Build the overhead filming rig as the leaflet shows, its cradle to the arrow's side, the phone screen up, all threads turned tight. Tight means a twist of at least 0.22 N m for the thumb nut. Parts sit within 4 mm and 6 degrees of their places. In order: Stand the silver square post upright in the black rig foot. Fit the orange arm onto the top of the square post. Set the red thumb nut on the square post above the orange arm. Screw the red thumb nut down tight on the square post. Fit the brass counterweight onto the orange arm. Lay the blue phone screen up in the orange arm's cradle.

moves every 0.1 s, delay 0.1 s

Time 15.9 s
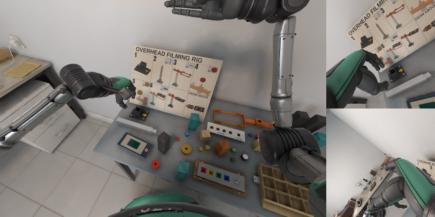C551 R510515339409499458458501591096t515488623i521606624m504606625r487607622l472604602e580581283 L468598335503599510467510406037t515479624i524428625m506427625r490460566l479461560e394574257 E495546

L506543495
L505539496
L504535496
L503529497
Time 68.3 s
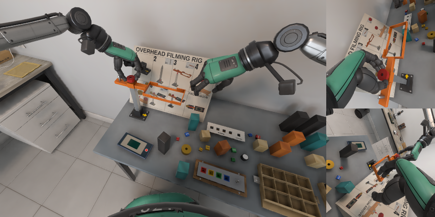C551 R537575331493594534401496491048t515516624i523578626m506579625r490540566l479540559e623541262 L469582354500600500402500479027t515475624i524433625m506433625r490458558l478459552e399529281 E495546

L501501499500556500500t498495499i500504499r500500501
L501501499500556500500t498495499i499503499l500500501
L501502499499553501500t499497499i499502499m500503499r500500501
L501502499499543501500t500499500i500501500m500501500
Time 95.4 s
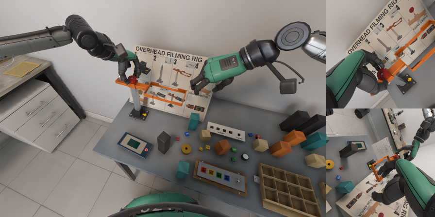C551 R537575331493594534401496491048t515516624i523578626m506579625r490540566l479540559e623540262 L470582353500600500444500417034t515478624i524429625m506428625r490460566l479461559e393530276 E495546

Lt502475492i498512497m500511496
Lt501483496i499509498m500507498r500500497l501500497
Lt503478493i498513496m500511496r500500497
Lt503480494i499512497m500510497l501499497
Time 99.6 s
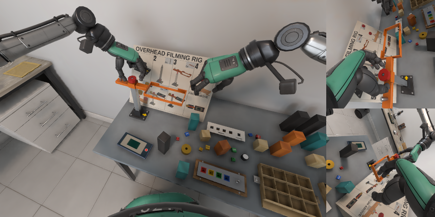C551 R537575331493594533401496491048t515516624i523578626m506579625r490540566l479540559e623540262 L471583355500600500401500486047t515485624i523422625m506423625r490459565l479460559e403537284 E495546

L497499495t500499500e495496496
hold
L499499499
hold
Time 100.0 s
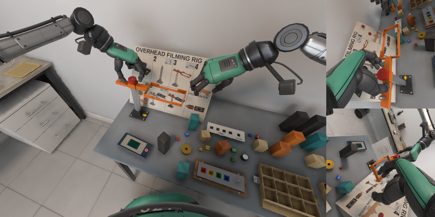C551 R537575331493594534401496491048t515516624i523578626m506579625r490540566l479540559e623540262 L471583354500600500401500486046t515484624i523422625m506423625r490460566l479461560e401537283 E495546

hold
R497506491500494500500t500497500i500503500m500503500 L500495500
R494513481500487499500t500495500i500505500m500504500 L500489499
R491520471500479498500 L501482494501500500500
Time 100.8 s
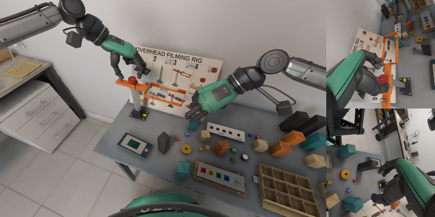C551 R531589313482594529414499449057t515511624i524583626m506583625r490540566l479540559e622543261 L471574346500600504401501486046t515484624i523422625m506423625r490460566l479461560e397534280 E495546

R493546477501485500500 L495510454507501500500
R496547485501492500500 L489523456507501500500
R497545490500497500500 L484532461507502500500
R498541494 L478537469507502500500
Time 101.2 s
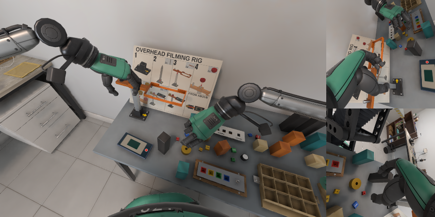C551 R528609304477594526425500434057t515511624i524583626m506583625r490540566l479540559e621549262 L468580327500599515401502488046t515484624i523422625m506423625r490460566l479461560e384534265 E495546

R499536497 L475540477507501501500
R500528499 L473540486507501501500
R500519500 L472538494506501500500
R500510500 L473532503506501500500
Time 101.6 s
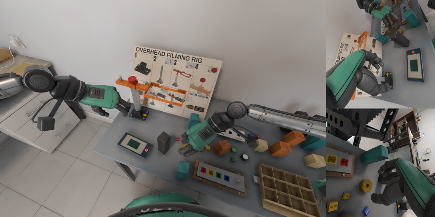C551 R527623303477594525425500434057t515511624i524583626m506583625r490540566l479540559e619555262 L457596319500597526401503490046t515484624i523422625m506423625r490460566l479461560e376539249 E495546

L476525509506501501500
L482517511504501501500
L487510510503501500500
L493504506
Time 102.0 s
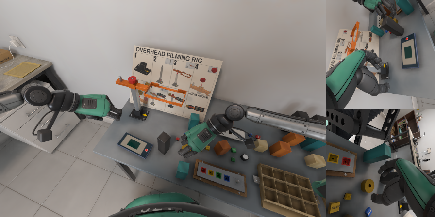C551 R527625303477594525425500434057t515511624i524583626m506583625r490540566l479540559e619556262 L448606323501594533400503492046t515484624i523422625m506423625r490460566l479461560e375541243 E495546

L498501502
hold
hold
R500506502
R499512503e497503505
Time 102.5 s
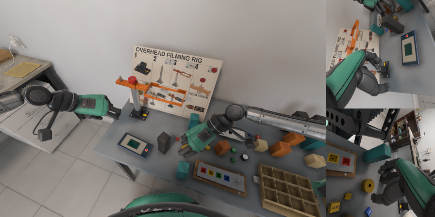C551 R527625303477594526425500434057t515511624i524583626m506583625r490540566l479540559e619556262 L447607324501594534400504492046t515484624i523422625m506423625r490460566l479461560e375541243 E495546

R499517503501500500500
R499518502
R499517501
R500514500
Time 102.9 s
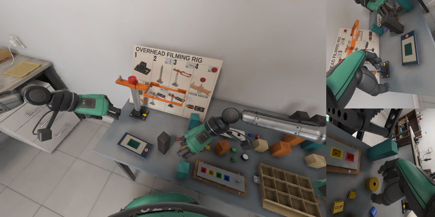C551 R527632304477594526425500434057t515511624i524583626m506583625r490540566l479540559e617558264 L447607324501594534400504492046t515484624i523422625m506423625r490460566l479461560e375541243 E495546

R500510499
R501506500
R500503500
hold
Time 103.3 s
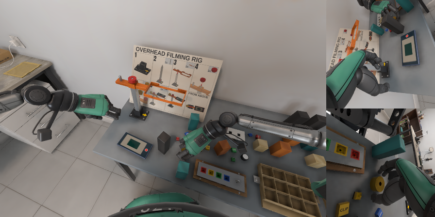C551 R527636304477594526425500434057t515511624i524583626m506583625r490540566l479540559e616560264 L447607324501594534400504492046t515484624i523422625m506423625r490460566l479461560e375541243 E495546

hold
hold
Rt500505500i500496500m500495500
hold
Rt500505500i500496500m500495500
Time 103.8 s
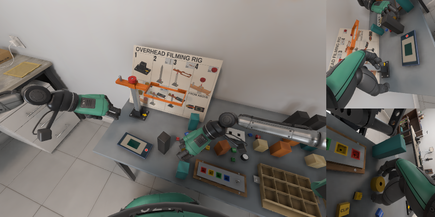C551 R527637304477594526425500434053t515513624i524581626m506580625r490540566l479540559e616560264 L447607324501594534400504492046t515484624i523422625m506423625r490460566l479461560e375541243 E495546

Rt500504500i500495500m500495500
Rt500504500i500495500m500495500
Rt500504500i500494500m500495500
Rt500504500i500494500m500495500
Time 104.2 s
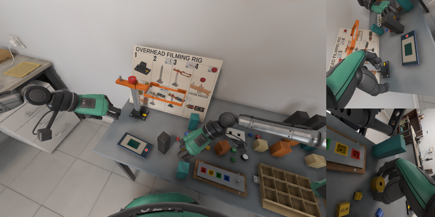C551 R527637304477594526425500434042t515518624i523575626m506574625r490540566l479540559e616560264 L447607324501594534400504492046t515484624i523422625m506423625r490460566l479461560e375541243 E495546

Rt500504500i500494500m500495500
Rt500499500i500494500m500500499
Rt500504499i500498499m500498499
Rt501510498i500496498m500496498r500500498l500500499
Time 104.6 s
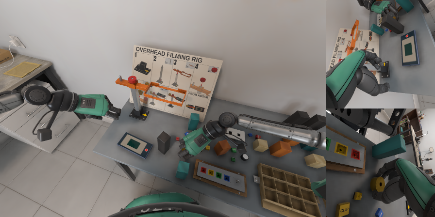C551 R527637304477594526425500434038t515518625i524570626m506572625r490540566l479540559e616560264 L447607324501594534400504492046t515484624i523422625m506423625r490460566l479461560e375541243 E495546

Rt501513498m500495499r500500497l500500497
Rt501509499i499497499m500496499
Rt501510499i499496500m500495499r500500497
Rr500500497l501501498
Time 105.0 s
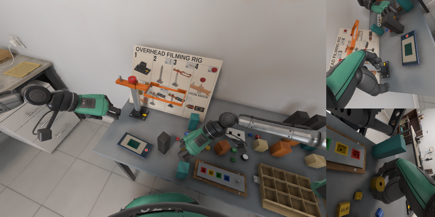C551 R527637304477594526425500434036t515520624i524570625m506572625r490540563l479540556e616560264 L447607324501594534400504492046t515484624i523422625m506423625r490460566l479461560e375541243 E495546

Ri499495499l501501498
Rt500510498r500500497l501501498
R500497500l500500498
R500491500r500501497l500500498
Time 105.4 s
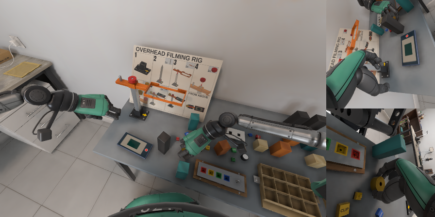C551 R527637304477594526425500434036t515520624i524570625m506572625r490540560l479541554e616560264 L447607324501594534400504492046t515484624i523422625m506423625r490460566l479461560e375541243 E495546

R500480501m500494498l500500498
R500468501t500511498i499494499
R498456501t500512498m500493498r499501499l500501499
R497448502t500514497r499501499l500501499
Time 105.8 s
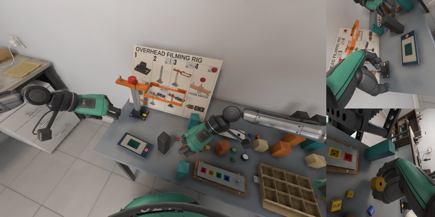C551 R527626304477594526425500434036t515520624i524570625m506572625r490541557l479541552e618557264 L447607324501594534400504492046t515484624i523422625m506423625r490460566l479461560e375541243 E495546

R495443504i499493499
R493442506m500493498r500501499
R489443509e497489513
R486445511e492492520 Le501496501
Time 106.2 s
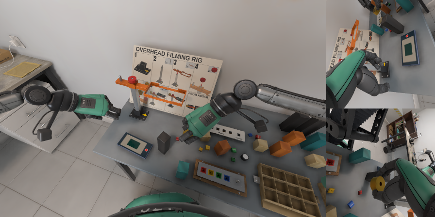C551 R524602306477594526425500434035t515521624i524570626m506572625r490542556l478542551e619551264 L447607324501594534400504492046t515484624i523422625m506423625r490460566l479461560e375541243 E495546

R481447515e486496526
R477450519e480498532
R471456523e473499537
R466463527e466499540
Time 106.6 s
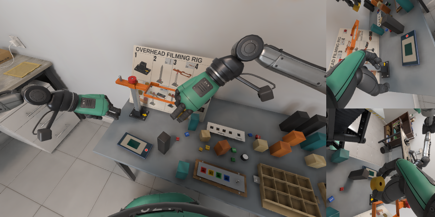C551 R517582312477594526425500434035t515521624i524570626m506572625r490542556l478542551e614549275 L447607324501594534400504492046t515484624i523422625m506423625r490460566l479461560e374540243 E495546

R461470530e461497540
R458478532500501500500e457496537
R456486534e454495533
R455494535501501501500e453495528
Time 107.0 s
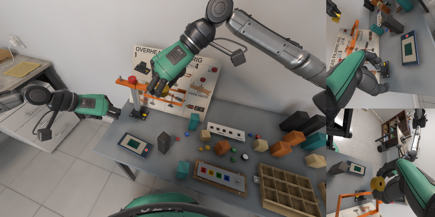C551 R498568327477594525425500434035t515521624i524570626m506572625r490542556l478542551e597547293 L447607324501594534400504492046t515484624i523422625m506423625r490460566l479461560e375540243 E495546

R454500536e451496523
R454505536e449496519
R455508535e448495515
R457511533e449495510
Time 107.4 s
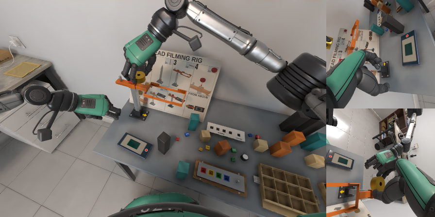C551 R478568342477594525425499434035t515521624i524570626m506572625r490542556l478542551e575545303 L447607324501594534400504492046t515484624i523422625m506423625r490460566l479461560e375540243 E495546

R462509531501501501500
R467508527
R473506522
R480504516
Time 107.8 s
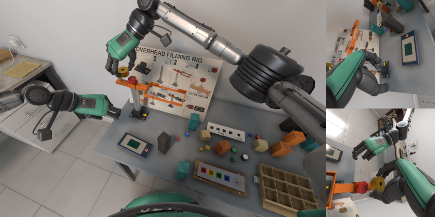C551 R462572354477594525424499435035t515521624i524570626m506572625r490542556l478542551e552542306 L447607324501594534400504492046t515484624i523422625m506423625r490460566l479461560e375540243 E495546

R489502511
R496501505
R500500502501501500500
hold
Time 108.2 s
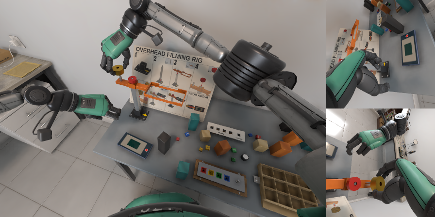C551 R458573358477594526424499435035t515521624i524570626m506572625r490542556l478542551e542540306 L447607324501594534400504492046t515484624i523422625m506423625r490460566l479461560e375540243 E495546

hold
hold
R501505498500500501500
R501509496499500501500
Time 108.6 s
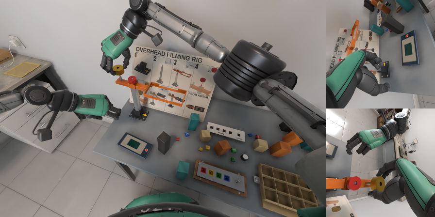C551 R458573358477594526424499435035t515521624i524570626m506572625r490542556l478542551e542540306 L447607324501594534400504492046t515484624i523422625m506423625r490460566l479461560e375540243 E495546

R501507497
R501503499
R500502500
R500503500
